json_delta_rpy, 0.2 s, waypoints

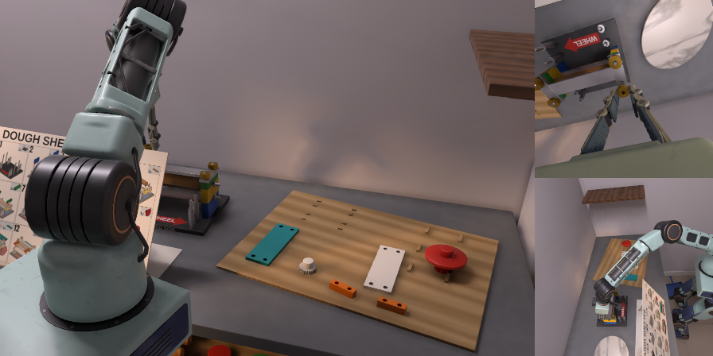R 609 393 977, 25 6 -97, -23 97 0, 24. Base. Camera -392 -474 1509, 80 41 -44, 47 -88 2

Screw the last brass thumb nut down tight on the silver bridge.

{"arm": {"position": {"x": 2.2, "y": 0.3, "z": -4.0}, "rotation": {"roll": -1.1, "pitch": -0.1, "yaw": 0.0}, "grip": 0.00}, "base": {"forward": -0.2, "left": 0.2, "turn_left": 0.0}}
